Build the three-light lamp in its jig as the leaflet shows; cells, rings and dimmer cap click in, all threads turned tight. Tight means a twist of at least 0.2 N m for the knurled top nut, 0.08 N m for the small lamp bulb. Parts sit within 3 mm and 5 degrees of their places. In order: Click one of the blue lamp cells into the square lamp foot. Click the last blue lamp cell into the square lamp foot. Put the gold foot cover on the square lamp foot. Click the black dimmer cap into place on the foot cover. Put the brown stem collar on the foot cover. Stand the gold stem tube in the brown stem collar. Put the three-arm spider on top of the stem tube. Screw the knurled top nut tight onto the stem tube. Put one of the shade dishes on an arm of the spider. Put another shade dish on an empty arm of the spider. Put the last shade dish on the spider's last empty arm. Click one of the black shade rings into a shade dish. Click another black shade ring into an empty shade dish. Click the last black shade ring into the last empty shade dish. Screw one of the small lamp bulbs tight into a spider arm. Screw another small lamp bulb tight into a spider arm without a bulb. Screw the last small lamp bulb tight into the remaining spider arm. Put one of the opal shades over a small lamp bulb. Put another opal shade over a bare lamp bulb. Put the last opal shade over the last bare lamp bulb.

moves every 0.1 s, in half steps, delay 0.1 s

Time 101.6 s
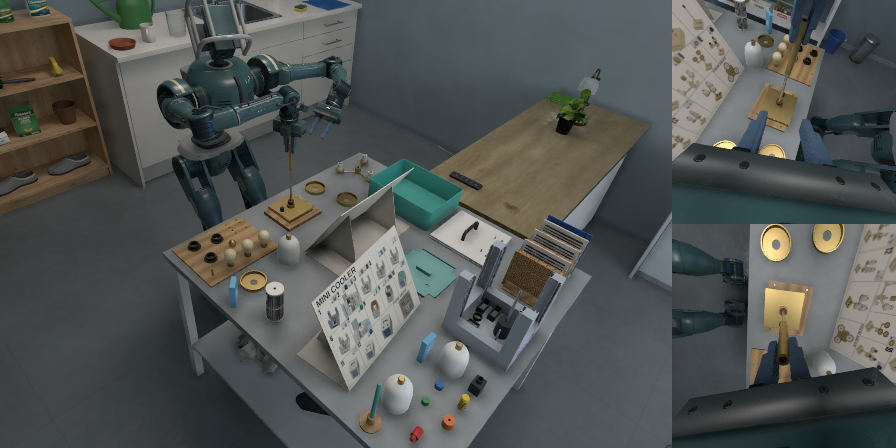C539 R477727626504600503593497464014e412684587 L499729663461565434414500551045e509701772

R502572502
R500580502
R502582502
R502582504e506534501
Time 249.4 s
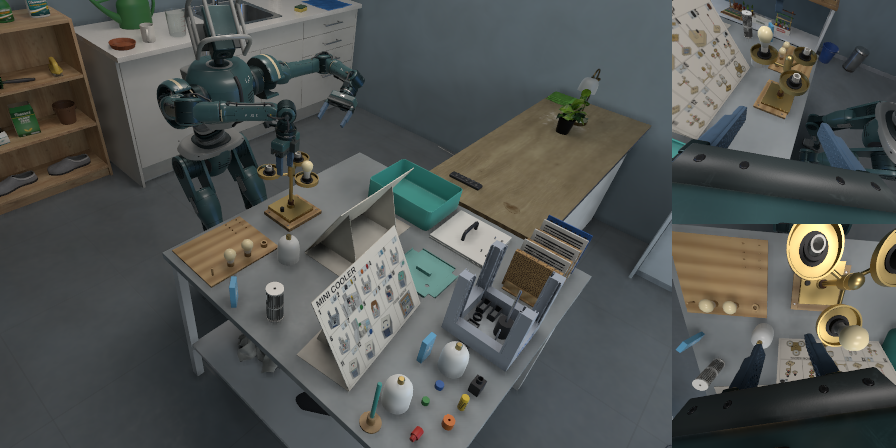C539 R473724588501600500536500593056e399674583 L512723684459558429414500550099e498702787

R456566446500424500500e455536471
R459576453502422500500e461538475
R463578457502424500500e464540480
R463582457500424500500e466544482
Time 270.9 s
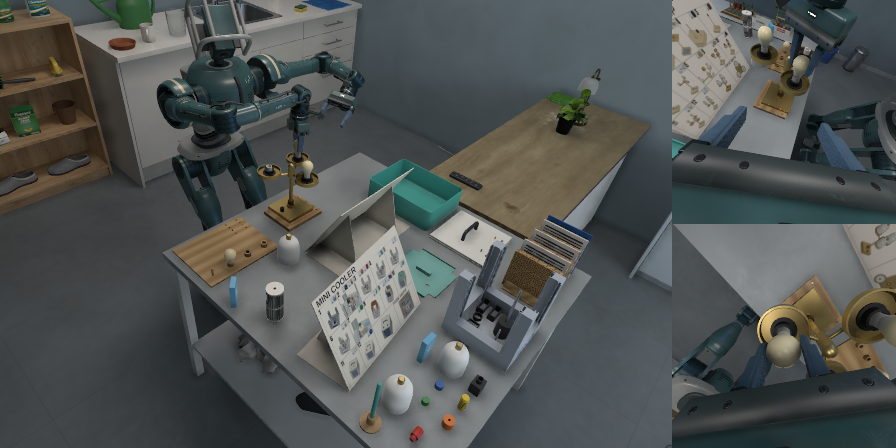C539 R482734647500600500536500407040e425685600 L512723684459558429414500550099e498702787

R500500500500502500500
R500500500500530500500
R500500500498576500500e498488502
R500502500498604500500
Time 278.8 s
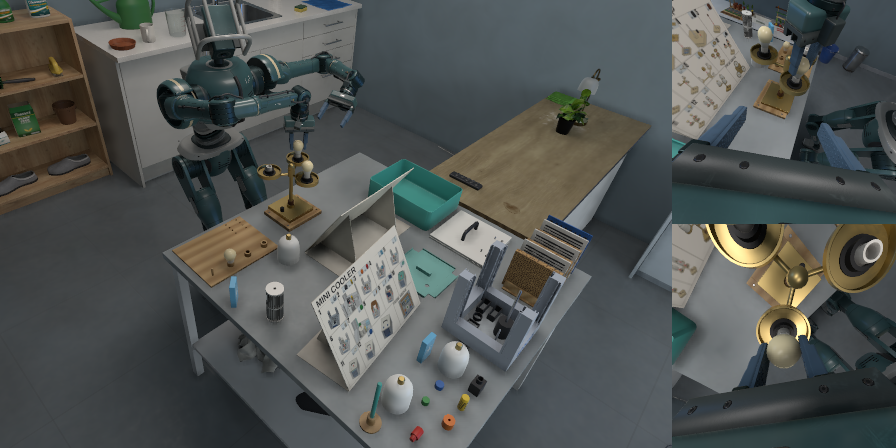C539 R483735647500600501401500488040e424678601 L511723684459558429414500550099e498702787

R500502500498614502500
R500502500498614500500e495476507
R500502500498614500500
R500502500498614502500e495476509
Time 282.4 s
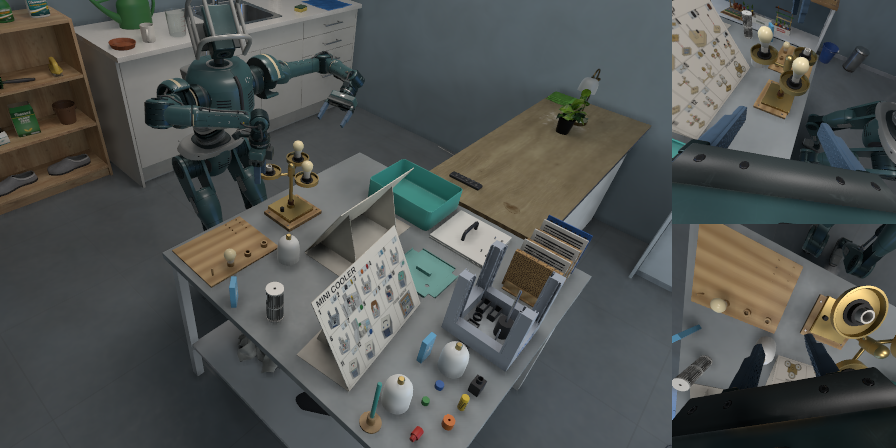C539 R454733585500600501504499600056e380674576 L512723684459558429414500550099e498702787

R468570430500438500500e470542484
R468570428500438498500e471540487
R468570430500442498500e475538489
R466570430500446500500
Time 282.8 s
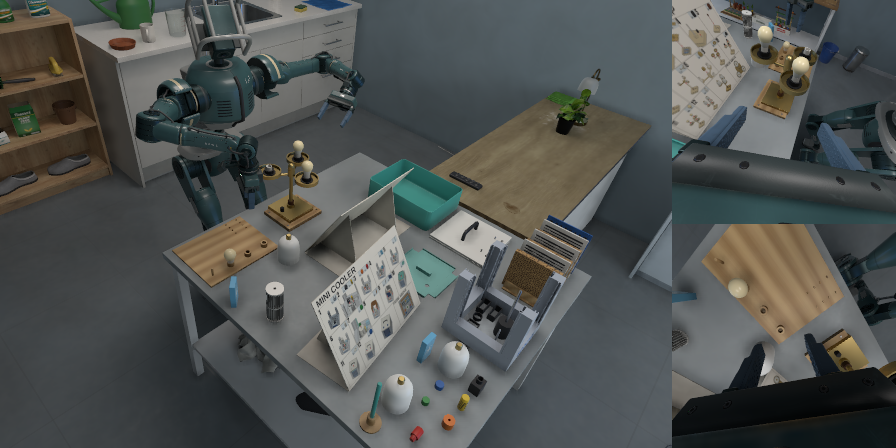C539 R446749569500600500458500591056e372684573 L512723684459558429414500550099e498702787

R468570430500448500500
R468570430500450498500
R468568432500456498500
R474554445500468500500
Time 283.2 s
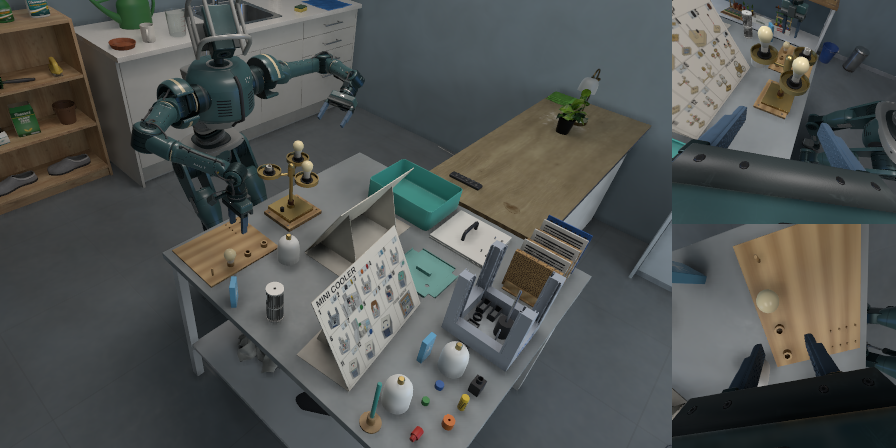C539 R438765553500600500426500567056e369692571 L512723684459558429414500550099e498702787

R483540460500478500500
R491524477500486498500
R495512487
R497504494498498500500
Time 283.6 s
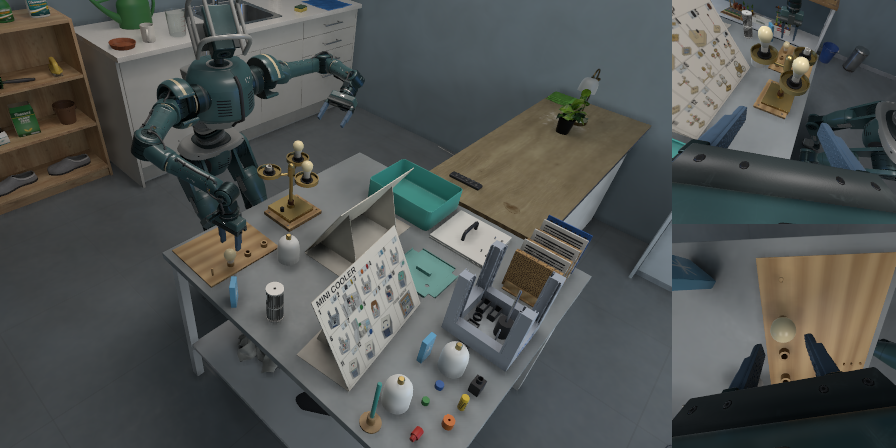C539 R434774543500600501415500552056e368698570 L512723684459558429414500550099e498702787

hold
R500500500
hold
hold
R500514502e504498500
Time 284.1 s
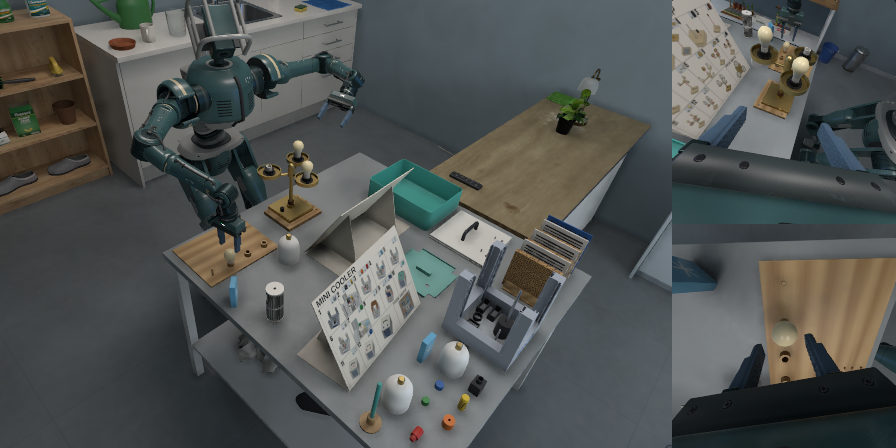C539 R434775542500600500414500551056e368698570 L512723684459558429414500550099e498702787

R500528502
R500538500
R500544500
R500538500
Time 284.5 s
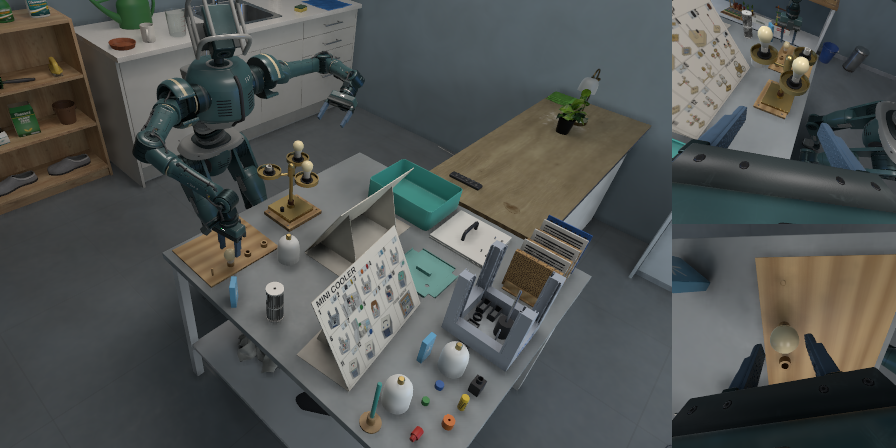C539 R434781542500600500414500552056e370699570 L512723684459558429414500550099e498702787

R500528500
R500518500
R500510500
R500504500
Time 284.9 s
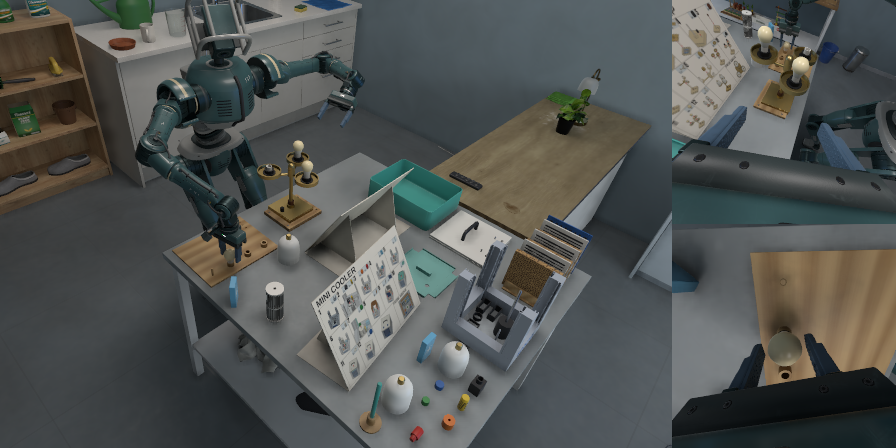C539 R434787542500600500414500551056e371703571 L511723684459558429414500550099e498702787

hold
hold
R500500500500500500460
R500500500502500500460
R500500500502500500460
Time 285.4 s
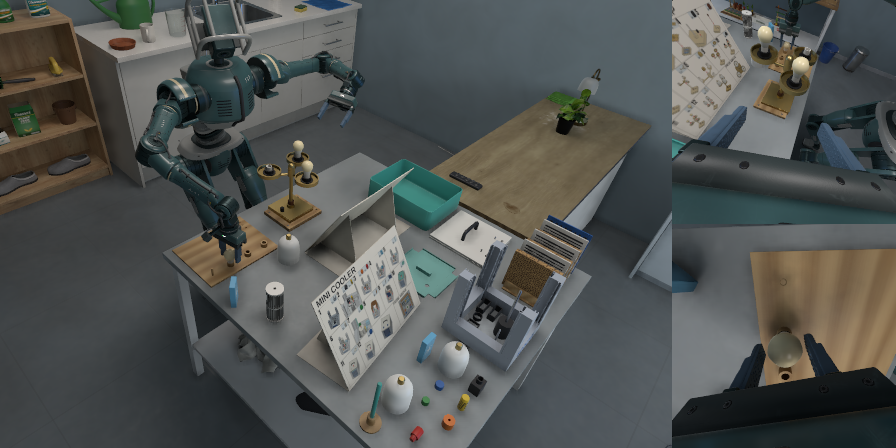C539 R434787542500600500414500551055e371703571 L512723684459558429414500550099e498701787

R500500500500500500460
R500500500500500500490
R500500500500500500490
R500498500500500500490
R500486500
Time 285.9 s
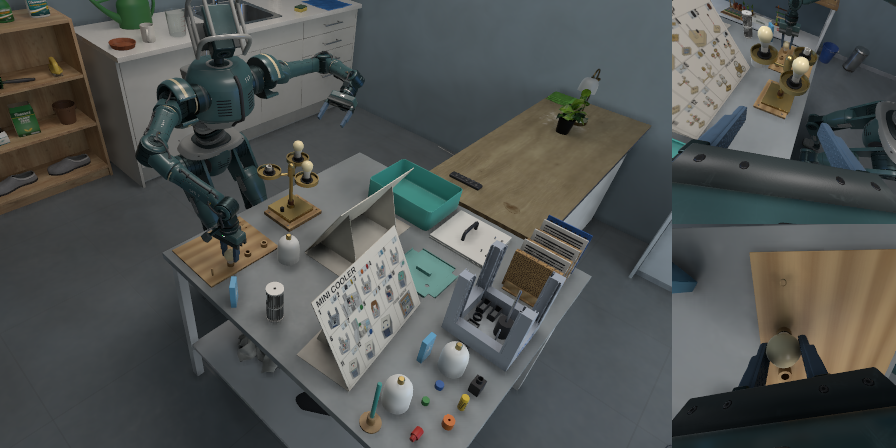C539 R434787542500600500414500551039e371703571 L512723684459558429414500550099e498701787

R500472500
R501456506500494500500
R504440515500486500500e488466501
R510428531500470500500
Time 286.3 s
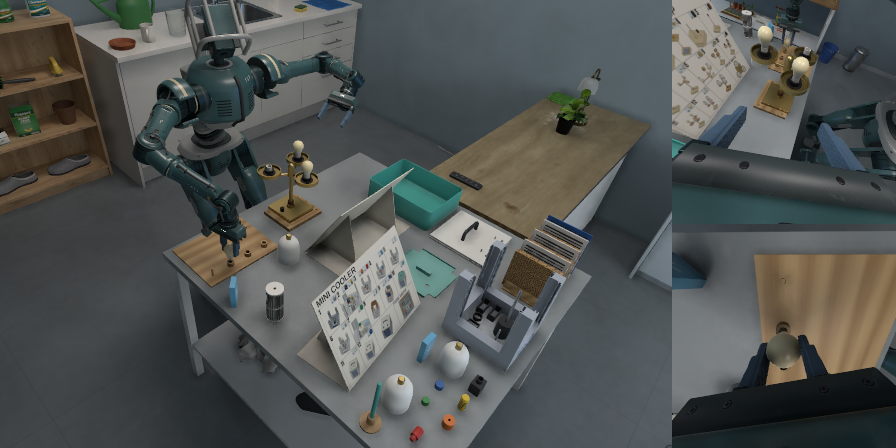C539 R434780543500600500413500549039e369701570 L512723684459558429414500550099e498702787

R515422546500456500500
R518422554500446500500
R519422557502440500500
R517424556502436500500e502466504
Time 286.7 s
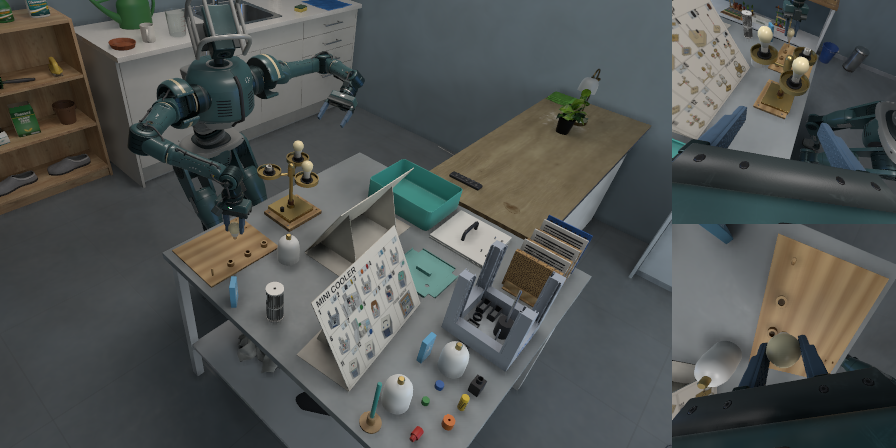C539 R437763554500600499401500515039e366693571 L511723684459558429414500550099e498702787

R517424556502434500500
R518426554502432500500
R518428552502432500500
R516428552502432500500
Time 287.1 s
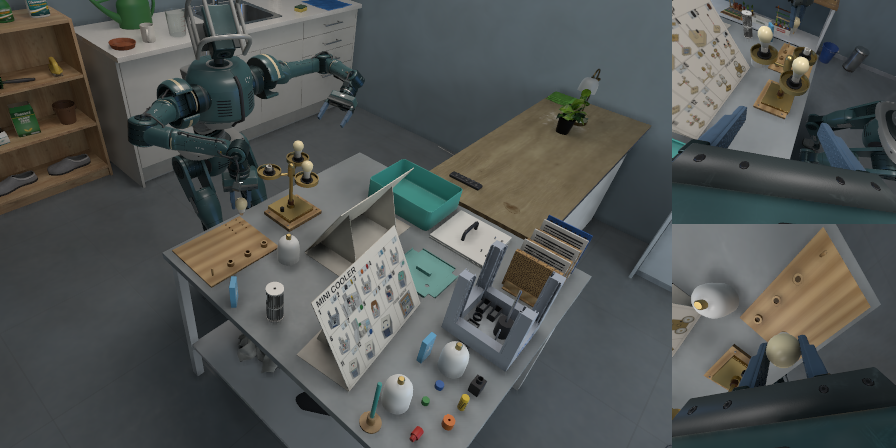C539 R441746566500600500407500465039e367686572 L512723684459558429414500550099e498702787

R518428554502430500500e515468508
R519436561502430500500e521468509
R520446567502430500500e525474509
R525460576502430500500e533478510
